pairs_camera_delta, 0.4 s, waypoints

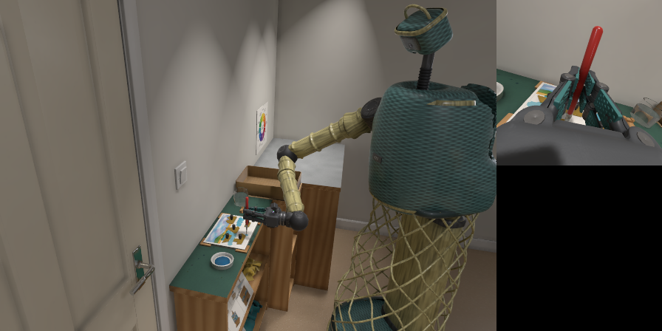R -2 216 1596, -96 -12 24, 27 -40 88, 12. Camera 944, 1 -92 -38

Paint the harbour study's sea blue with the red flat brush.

position x=+8 y=-6 z=+24 rotation rx=-0.9 ry=+0.2 rz=+0.0 grip=-12
